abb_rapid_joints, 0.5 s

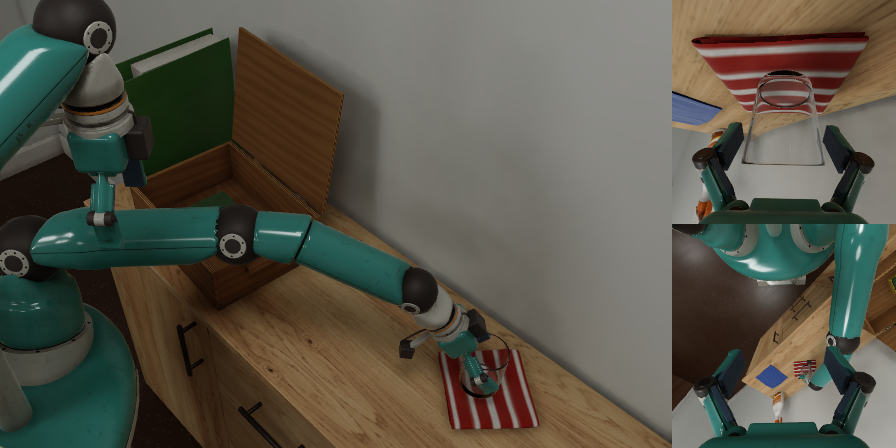R joints -57 23 60 -12 114 53, 304 23 527, 0 0 -100, 0 100 0, 96. L joints -2 77 37 -34 31 19, 813 163 73, 62 0 -79, 0 100 0, 96. Torso joints 570. Camera 560 -564 1059, -1 74 -68, 100 3 1
T_ROB_R: MoveAbsJ [-56.6,23.0,59.6,-11.9,114.0,53.3], vmax, fine, tool0;
T_ROB_R: g_MoveTo 96.0;
T_ROB_L: MoveAbsJ [-2.1,77.0,36.9,-34.3,31.4,18.9], vmax, fine, tool0;
T_ROB_L: g_MoveTo 96.0;
Set_torso [570.4];

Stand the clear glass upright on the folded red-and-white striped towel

T_ROB_L: MoveAbsJ [-3.0,73.7,38.5,-33.6,33.2,18.6], vmax, fine, tool0;
